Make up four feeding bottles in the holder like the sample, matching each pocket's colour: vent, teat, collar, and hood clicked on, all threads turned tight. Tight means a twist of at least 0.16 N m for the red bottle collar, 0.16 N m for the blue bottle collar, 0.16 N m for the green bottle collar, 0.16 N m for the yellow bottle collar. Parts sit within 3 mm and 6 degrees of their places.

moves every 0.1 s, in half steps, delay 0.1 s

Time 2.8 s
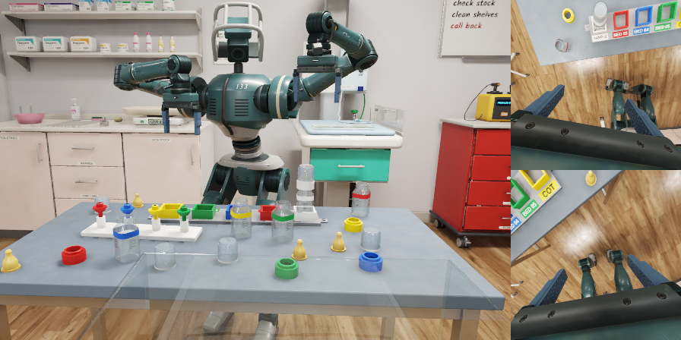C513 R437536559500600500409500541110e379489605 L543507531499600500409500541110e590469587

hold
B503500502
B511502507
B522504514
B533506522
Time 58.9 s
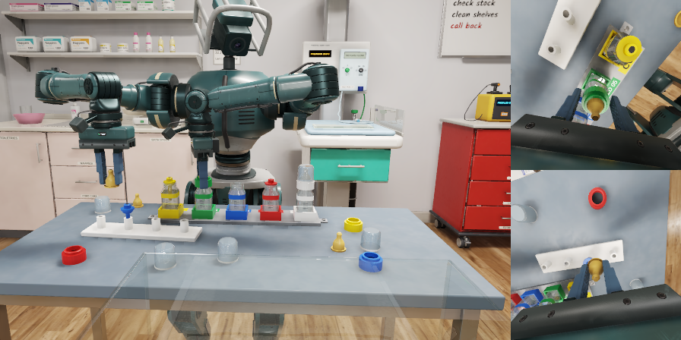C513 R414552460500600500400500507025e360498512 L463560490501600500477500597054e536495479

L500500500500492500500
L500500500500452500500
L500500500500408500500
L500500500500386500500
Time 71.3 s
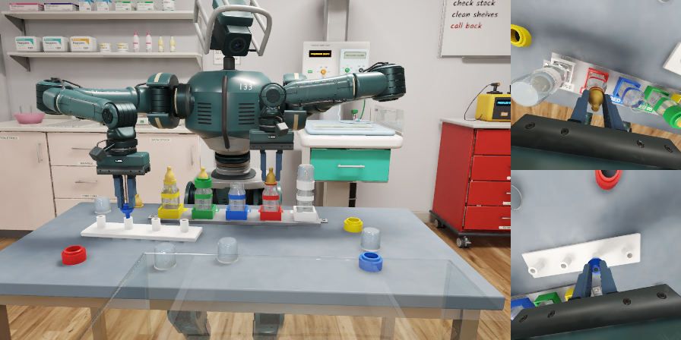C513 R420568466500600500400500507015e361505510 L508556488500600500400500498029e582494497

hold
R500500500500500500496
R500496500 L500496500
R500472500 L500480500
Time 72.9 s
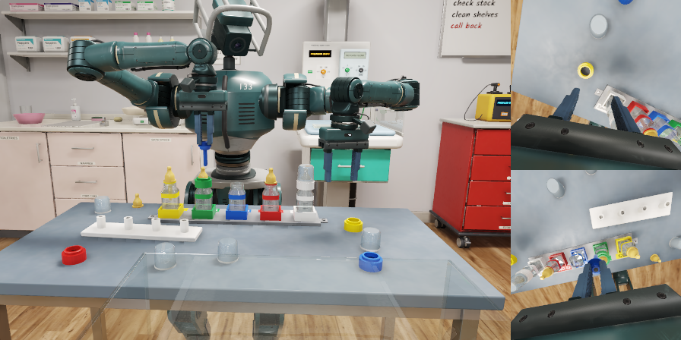C513 R472533485499600500400499507015e398480492 L555558474500600501402500479058e606504529

R593544533e586506479 L533586490498490500500
R555550519 L513564495498492498500
R519544506500500498500 L502540498500494500500
R502526500 L498518500500496500500
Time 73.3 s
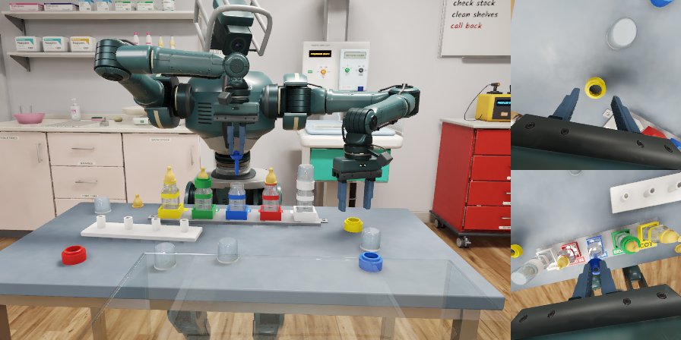C513 R485542489499600500400499507015e411483489 L560573473500600500404500473058e607507530

hold
L500500500
hold
R498502500 L500502500
R498512500 L500516500
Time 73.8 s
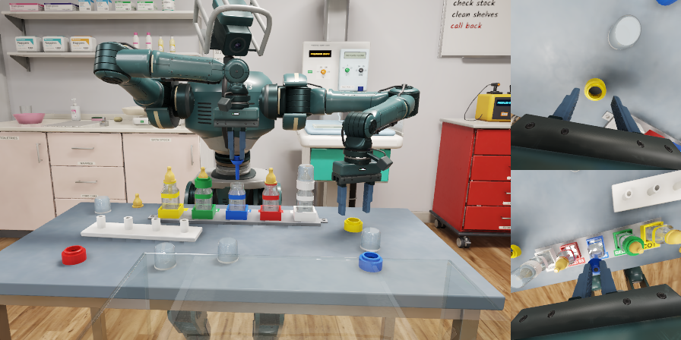C513 R485543489500600500400500507015e411483488 L560573473500600500404500473058e607507530

R498526500 L502532500
R500540500 L502542500
R500550500 L500540500
R500552500 L500530502
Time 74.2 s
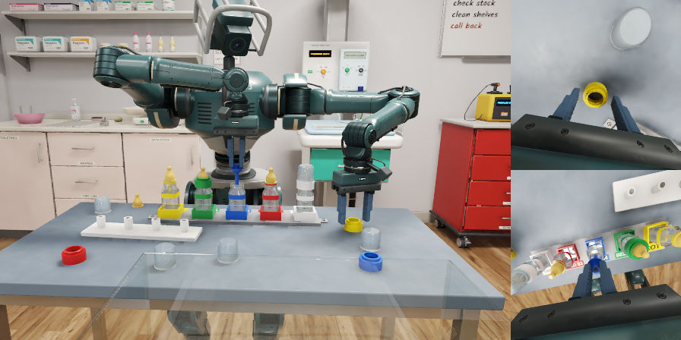C513 R485551489500600500400500507015e411487487 L560581473500600500404500473058e606509529

R500542500 L500516500500500500479
R500528500 L500506500
R500516500500500500512
hold
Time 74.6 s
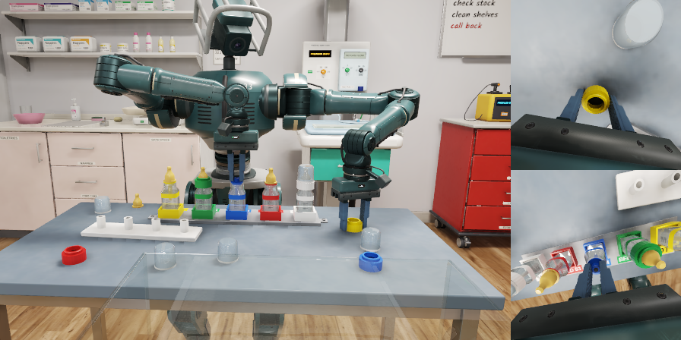C513 R485558489500600500400500507020e411491486 L560584473500600500404500473044e606509529

hold
hold
R500494500 L500496500500500500490
R500462500 L500470500
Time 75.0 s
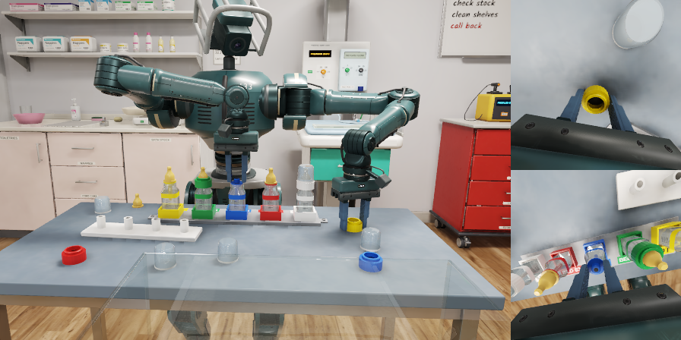C513 R485558489500600500400500507027e411491486 L560583473500600500404500473044e606509529

R493432494500500500531 L494440499500494500500
R463436472 L472414496500464500500
R429460449 L448396494500430500500e486468471
R406496432e412506519 L428394492500414498500
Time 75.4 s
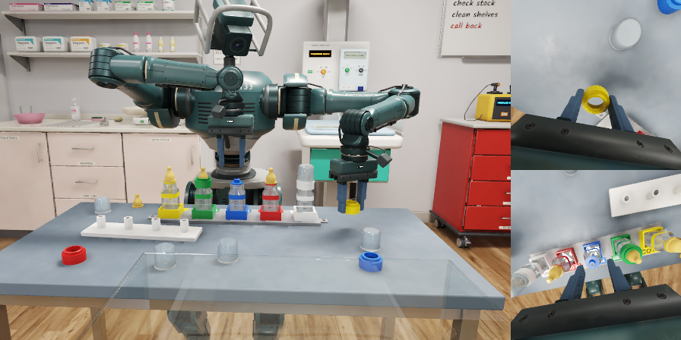C513 R477546483500600500400500507050e403486489 L554566472500600500415500448044e605505527

R399522426 L416400493500414498500
R397534424 L407408494500412500500
R399538424 L403420497500412500500
R399538424 L388448500500412500500
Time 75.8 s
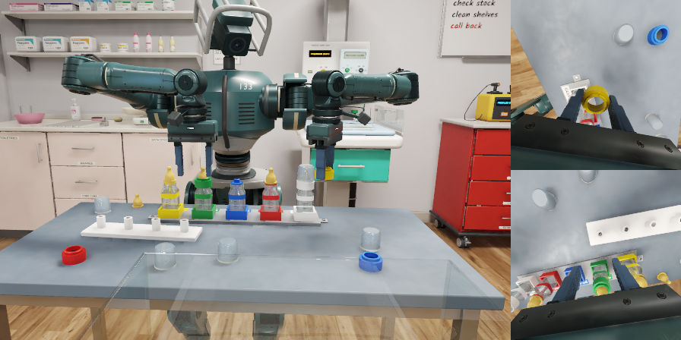C513 R455552467500600500400500506058e385492493 L535545471501600500465500407044e597495512

R397538424 L375476503500412500500
R397538424 L370488506500410502500
R397538424e465520520 L369492512498410502500e403456434
R399538426 L368492516498410502500e395454442
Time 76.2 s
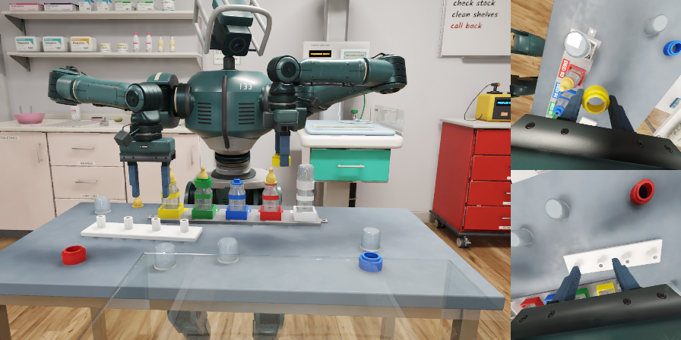C513 R433560450500600501400500507058e375499498 L506541472500600500530500405044e578486496

R399536426 L371492521500412500500e389458451
R397538424 L371492525500410500500e383460462
R402538427 L372494529498410502500e381462474
R426540444 L373492533498412502500e380464486
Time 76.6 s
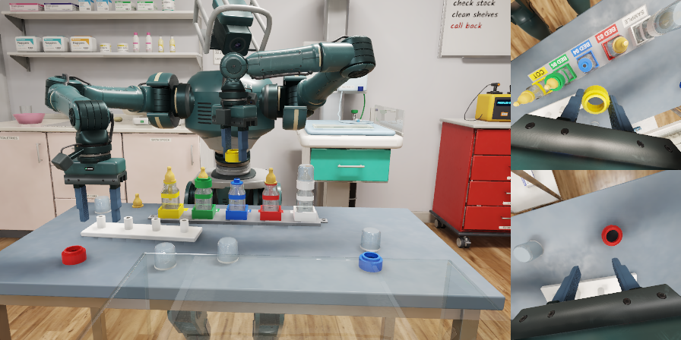C513 R410569434500600501400500507058e374504498 L478539478501600500583499444044e552477487

R452538464498500502500 L376492538500412502500e376464499
R479524482 L377492542500412500500
L381496545500410500500
L398524541498412502500
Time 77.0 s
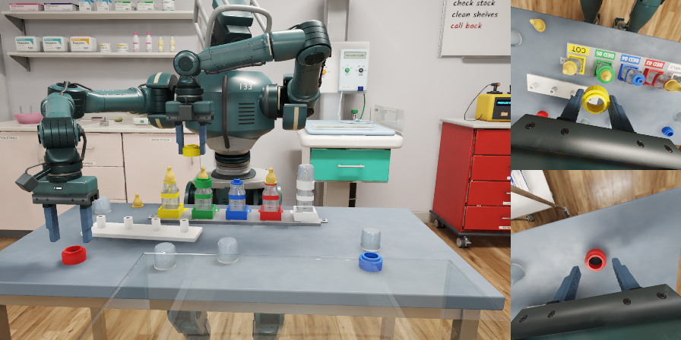C513 R404574429500600500400500507058e375507497 L451538487501600500600499506044e525470489

L422552533498414502500
L460558518500430502500
L489548506500450502500
L500526498500472500500
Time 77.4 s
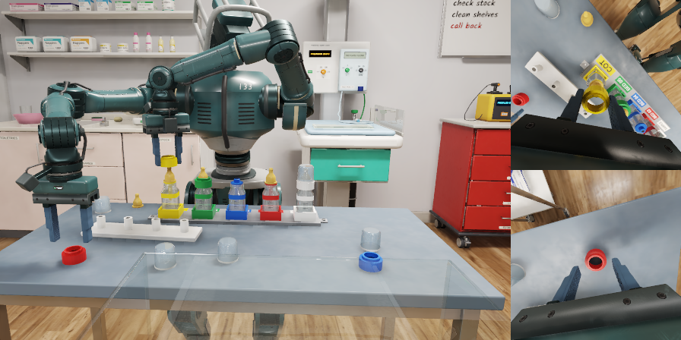C513 R404574429500600500400500507058e375507497 L440549491500600500583500555044e512471491

L502508498
hold
hold
hold
hold
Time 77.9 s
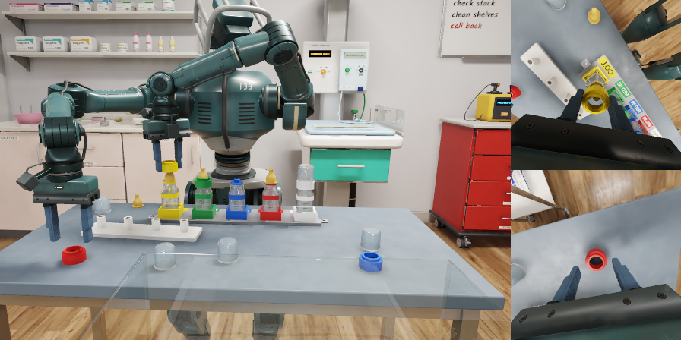C513 R404574429500600500400500507058e375507497 L440550491500600500581500558044e511471491

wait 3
L500510502
L497520504
L498528502
L500530500
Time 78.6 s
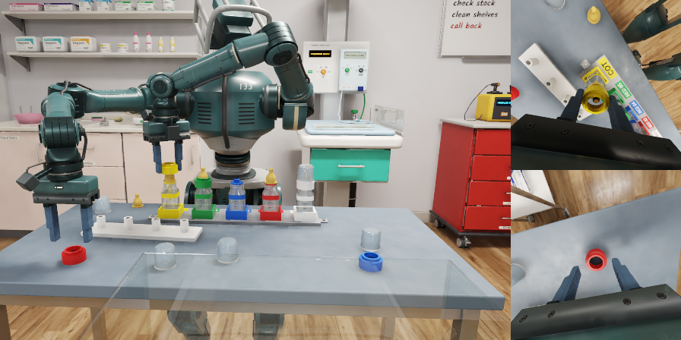C513 R404574429500600500400500507058e375507497 L440553492500600500581500559044e510472491

L500524500
L500516500
hold
L500502502
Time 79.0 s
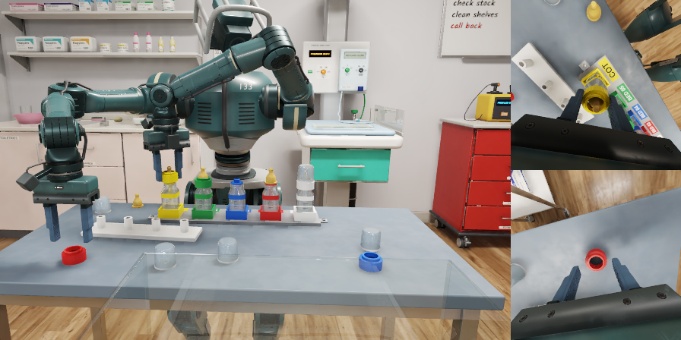C513 R404574429500600500400500507058e375507497 L440557491500600500581500558044e509474490

hold
L500500500
R500502500 L500502500500492500500
R500516500 L500508498500454500500
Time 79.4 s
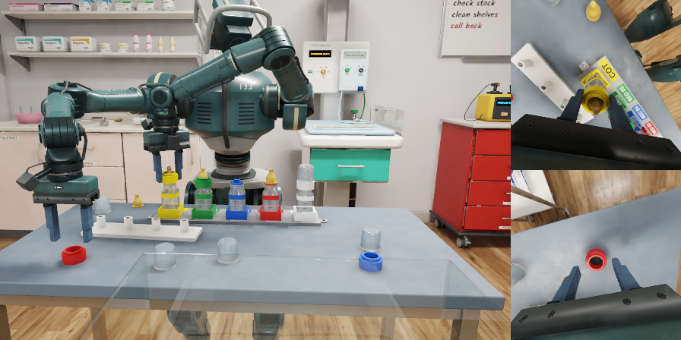C513 R404574429500600500400500507058e375507497 L440558492500600500581500559044e509474490

R500534502 L498512500500428500500
R500542502 L500510500500486500500
R500540500 L502506502500568500500
R500530498 L502506502502606500500
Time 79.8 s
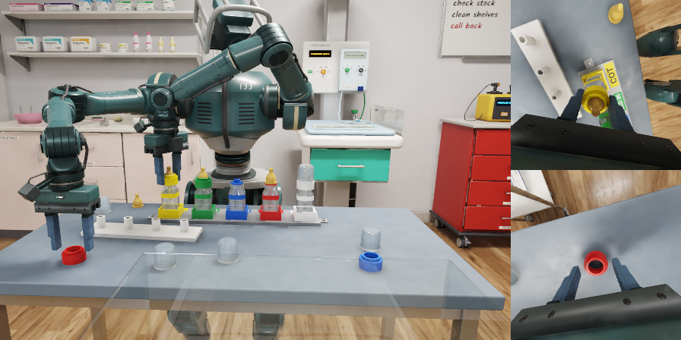C513 R404581430500600500400500507058e376511497 L440559491500600499570501572044e509474490

R500518500500500500479 L502506502502614500500
L502506500502616500500
R500502500 L502506500502616500500
L502504500502618500500
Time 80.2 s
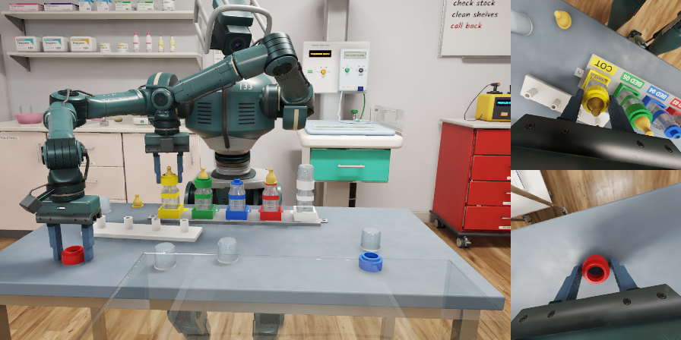C513 R404584430500600500400500507045e376512497 L440559492500600499600500496044e512480486

L502504500502616498500
L500504500500616500500
L500504498500616500500
R500500500500500500490 L500504498502616500500
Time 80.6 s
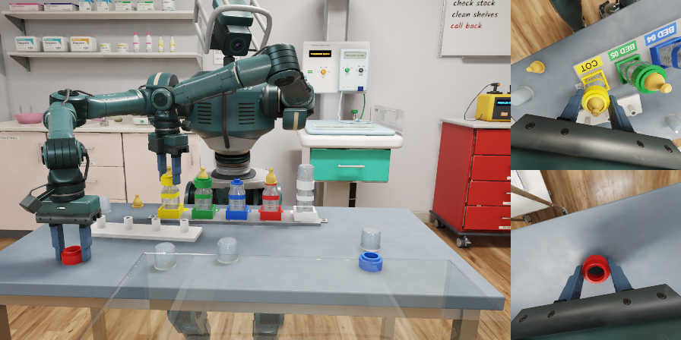C513 R404584430500600500400500507044e376512497 L441559492500600500563500422044e513486484

R502496500500498500500 L500504498502616500500
R507476504500488500500 L500504498500616500500
R514448509500478500500 L500504498500616500500
R531416519500472500500 L498504498500618500500e501516496
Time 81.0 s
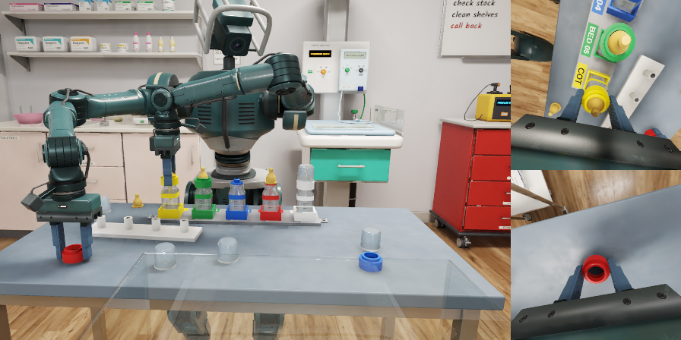C513 R405581430500600500400500501044e375509497 L441559491500600500482500402044e514491482

R546396526500472500500 L498504498500616500500
R549388528502472500500 L498504498500616500500
R546400526502472500500 L498504498500616502500
R539430520502476498500 L498504498500616502500
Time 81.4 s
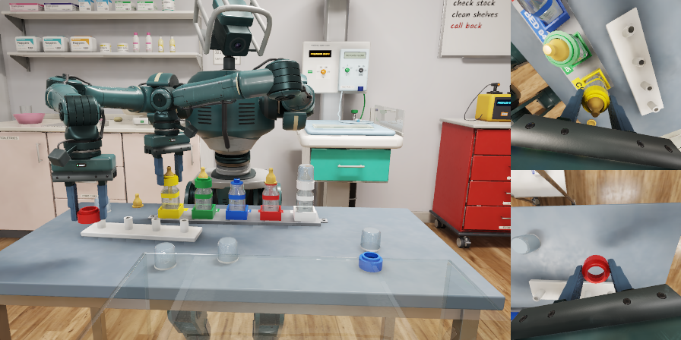C513 R414558436500600500402499479044e374499499 L441559491500600500414500449044e514494481

R527462516500484498500 L496504497500616500500
R514486509500492500500 L496504499500616500500
R504496503 L496504499500618502500
L496504499502618502500
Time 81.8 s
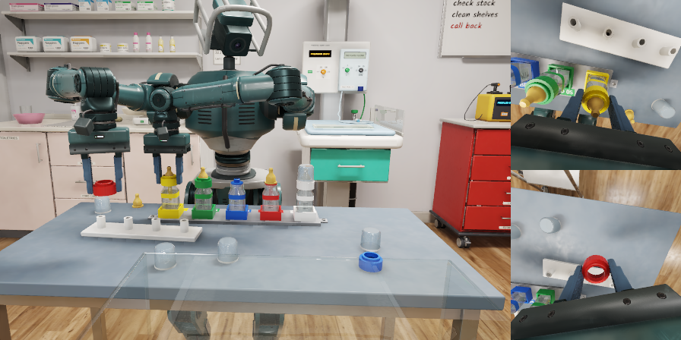C513 R420551439500600500405500469044e375497499 L440559491500600500405501531044e514498481

L496504499502616500500
L496504501500614502500
L498504502500608502500
L498504502502570502500
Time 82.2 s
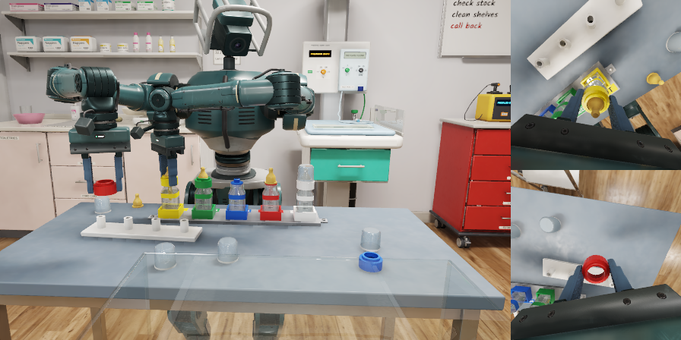C513 R420551438500600500405500469044e375497498 L440560491501600500460500592044e514500480

hold
hold
hold
L498504500500502500510
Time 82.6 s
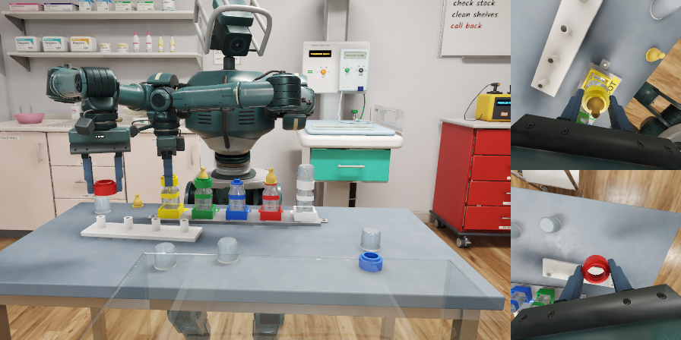C513 R420551438500600500405500469044e375497498 L440560491500600500479500598044e514500480

hold
hold
hold
L502500500500476502500
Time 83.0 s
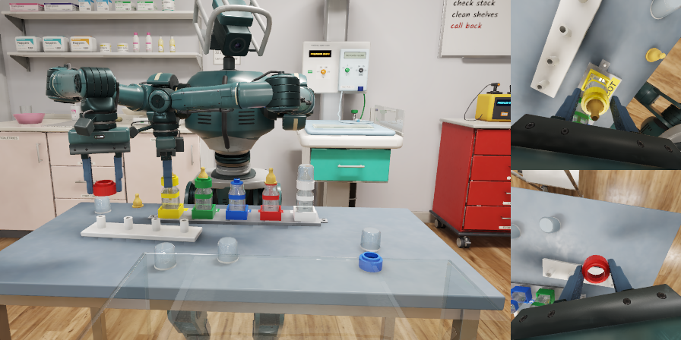C513 R419551438500600500405500469044e375497499 L440560491501600500480500598054e514501480

L502500500500430502500e502490500
L502500500500396500500
L502500500500386500500
L500500500500386500500
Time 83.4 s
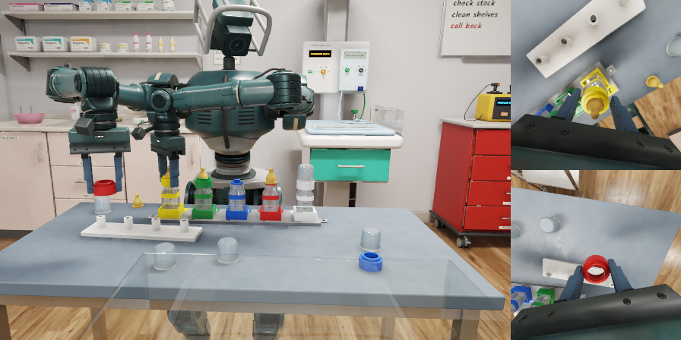C513 R419551438500600500405500469044e375497499 L440560491500600500424500565054e514499480

L500500500500384500500
L500500500500384500500e497482504
L500500500500382500500
L500500500500384500500
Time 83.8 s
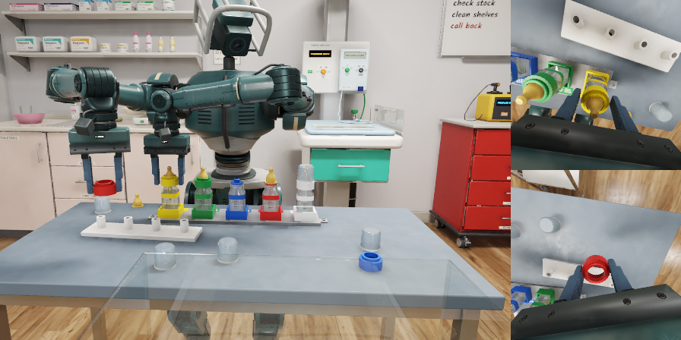C513 R419551438500600500405500469044e375497499 L440560491500600500402500482054e514495481

L500500500500386500500
L500500500500384500500
L500500500500384500500
L500500500500386500500
